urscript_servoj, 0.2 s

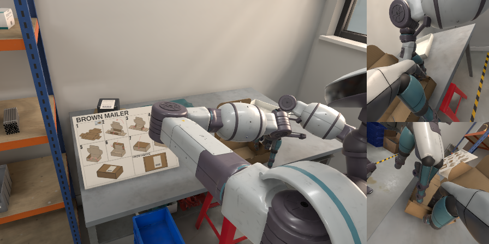R joints 76 52 -44 95 96 -80 -56, 701 -264 50, 0 0 -100, 6 100 0, 0, tips 22 46 153, 24 76 154, 9 55 82. L joints 117 14 -99 113 49 -70 76, 594 -221 91, -1 0 -100, -85 53 1, 84, tips 21 13 152, 23 -127 154, 8 -54 93. Torso joints 419. Base. Camera -126 542 800, 79 -35 -51, -38 -92 6
servoj([1.3195, 0.9079, -0.7690, 1.6576, 1.6822, -1.3914, -0.9838]) # right
rq_move(255) # right
set_thumb([0.022, 0.046, 0.153]) # right
set_index([0.024, 0.076, 0.154]) # right
set_middle([0.009, 0.055, 0.082]) # right
servoj([2.0350, 0.2469, -1.7257, 1.9751, 0.8523, -1.2272, 1.3337]) # left
rq_move(76) # left
set_thumb([0.021, 0.013, 0.152]) # left
set_index([0.023, -0.127, 0.154]) # left
set_middle([0.008, -0.054, 0.093]) # left
set_torso([0.419])
set_base([0.000, 0.000, 0.0000])

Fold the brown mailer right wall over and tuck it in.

servoj([1.3205, 0.9068, -0.7692, 1.6549, 1.6816, -1.3918, -0.9850]) # right
set_thumb([0.021, 0.047, 0.153]) # right
set_index([0.024, 0.074, 0.154]) # right
set_middle([0.009, 0.054, 0.085]) # right
servoj([2.0460, 0.2233, -1.7162, 1.9242, 0.9817, -1.2448, 1.2643]) # left
rq_move(111) # left
set_thumb([0.021, 0.014, 0.152]) # left
set_index([0.027, -0.095, 0.159]) # left
set_base([0.000, 0.000, -0.0001])
